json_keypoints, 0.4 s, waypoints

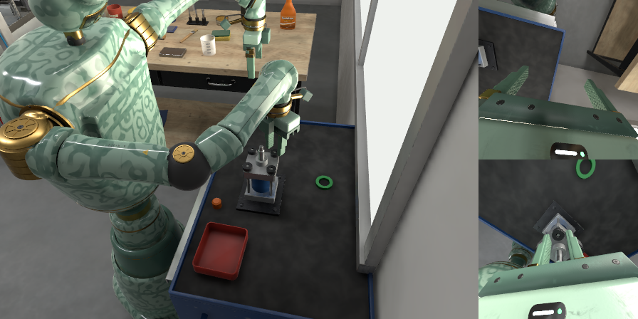R 487 35 159, 0 0 -100, 83 -56 0, 30. L 376 333 222, 0 0 -100, 0 100 0, 110. Base. Camera 575 -636 795, -19 68 -71, 97 22 -5
{"right": {"points": [487.7, 35.7, 279.1, 466.7, 49.5, 159.1, 507.9, 21.3, 159.1]}, "left": {"points": [376.3, 332.9, 342.2, 376.2, 397.9, 222.2, 376.2, 267.9, 222.2]}, "base": [0.0, 0.0, 0.000]}

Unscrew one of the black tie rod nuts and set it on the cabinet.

{"right": {"points": [486.7, 35.8, 261.0, 465.8, 49.6, 141.1, 507.0, 21.4, 141.0]}, "left": {"points": [376.3, 332.8, 342.2, 376.2, 397.8, 222.3, 376.2, 267.8, 222.2]}, "base": [0.0, 0.1, 0.000]}
